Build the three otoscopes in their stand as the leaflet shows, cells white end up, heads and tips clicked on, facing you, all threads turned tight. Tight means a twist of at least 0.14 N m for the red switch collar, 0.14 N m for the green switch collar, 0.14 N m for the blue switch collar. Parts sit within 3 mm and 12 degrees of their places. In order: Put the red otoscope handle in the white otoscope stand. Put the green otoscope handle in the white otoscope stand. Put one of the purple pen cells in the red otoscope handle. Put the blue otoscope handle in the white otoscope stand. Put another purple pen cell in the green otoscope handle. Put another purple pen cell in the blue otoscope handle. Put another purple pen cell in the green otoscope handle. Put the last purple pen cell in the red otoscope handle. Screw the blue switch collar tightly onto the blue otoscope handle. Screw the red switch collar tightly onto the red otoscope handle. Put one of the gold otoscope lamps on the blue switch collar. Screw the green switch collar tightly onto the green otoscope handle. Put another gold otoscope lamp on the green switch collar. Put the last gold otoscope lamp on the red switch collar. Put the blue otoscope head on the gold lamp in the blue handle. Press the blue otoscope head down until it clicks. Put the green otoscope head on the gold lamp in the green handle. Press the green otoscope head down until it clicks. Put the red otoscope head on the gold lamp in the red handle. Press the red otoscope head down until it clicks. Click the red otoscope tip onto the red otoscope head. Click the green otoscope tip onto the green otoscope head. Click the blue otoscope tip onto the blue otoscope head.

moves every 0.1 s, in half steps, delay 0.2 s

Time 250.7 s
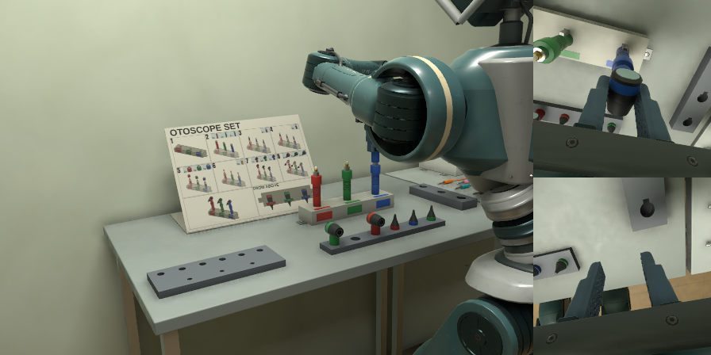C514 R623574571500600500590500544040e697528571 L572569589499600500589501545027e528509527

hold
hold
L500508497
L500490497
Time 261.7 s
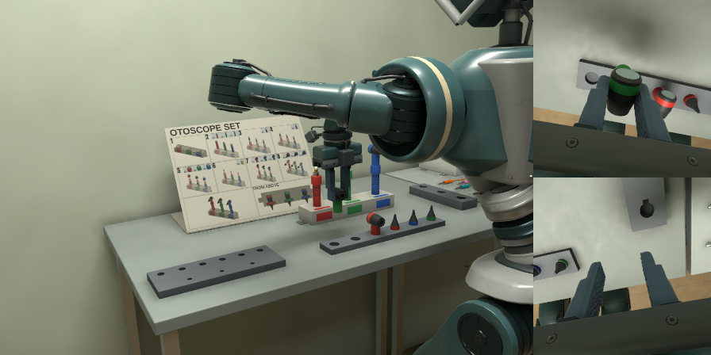C514 R623574571500600500590500544040e697528571 L537583531500600499589500545027e481511482

L527446598
L527444598
L527446598
L526452599
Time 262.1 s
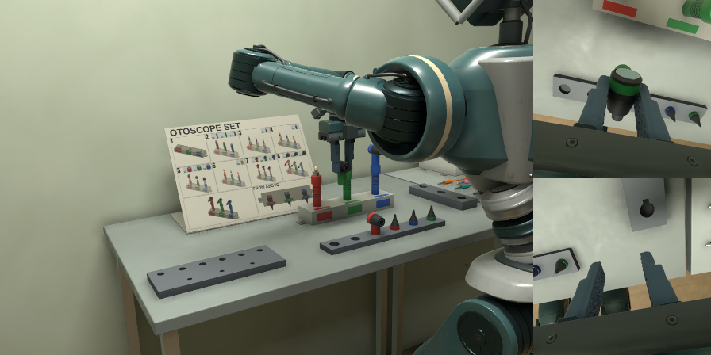C514 R623574571500600500590500544040e697528571 L543571551500600499589500545027e490505498

L525462594e564486558
L519488572
L511512546
L502518521
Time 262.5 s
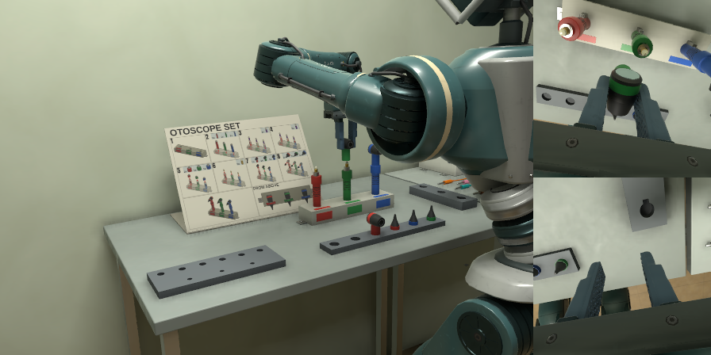C514 R623574571500600500590500544040e697528571 L548562569500600499589500545027e503502511

hold
hold
R500500500
hold
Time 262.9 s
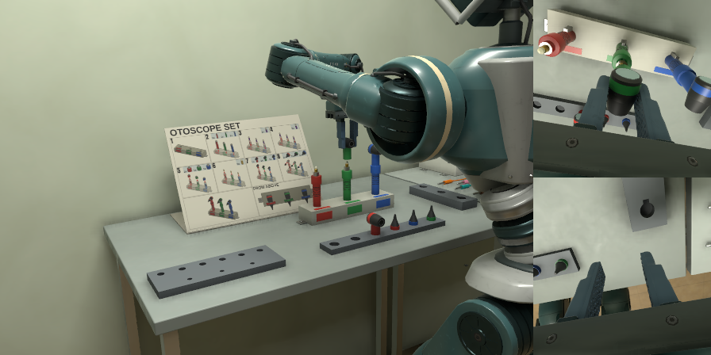C514 R623574571500600500590500544040e697528571 L550563578500600500589500545027e507504515

hold
L500508500
L499516502
L499520502497500500500
L500518503
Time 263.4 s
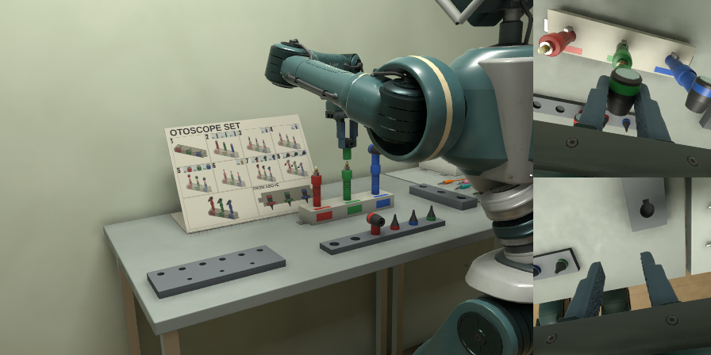C514 R623574571500600500590500544040e697528571 L550563577500600500589500545027e507504515

L500518503
L499514502
L498512499
L498512499
